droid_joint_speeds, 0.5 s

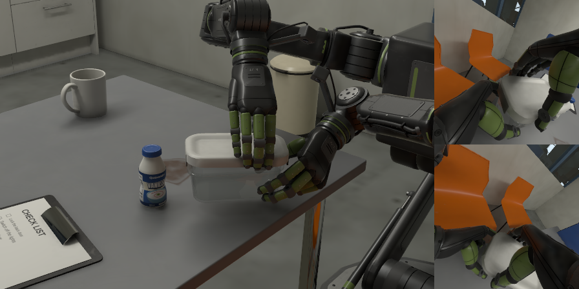R joints 107 51 -84 102 100 -69 9, 491 -157 112, 0 1 -100, 71 71 1, 93, tips 14 -8 124, 21 101 126, 4 100 125, -13 100 122, -28 95 107. L joints 99 -2 -100 106 -147 96 -4, 486 -149 51, 59 -62 -52, -72 -69 0, 68, tips 15 -3 125, 23 -87 125, 5 -86 125, -10 -41 58, -22 -41 52. Torso joints 127. Camera 1236 392 562, -68 -59 -44, -66 75 2

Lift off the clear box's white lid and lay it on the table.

[0.09, -0.06, 0.05, -0.12, 0.08, -0.12, -0.03, 0.19, 0.000, 0.000, 0.000, 0.000, 0.000, 0.000, 0.000, 0.000, 0.000, 0.000, 0.000, 0.000, 0.000, 0.000, 0.000, -0.09, 0.01, 0.08, 0.00, -0.07, 0.06, -0.09, 0.45, 0.000, 0.000, 0.000, 0.000, 0.000, 0.000, 0.000, 0.000, 0.000, -0.001, -0.002, -0.002, 0.000, 0.000, 0.000, 0.000]
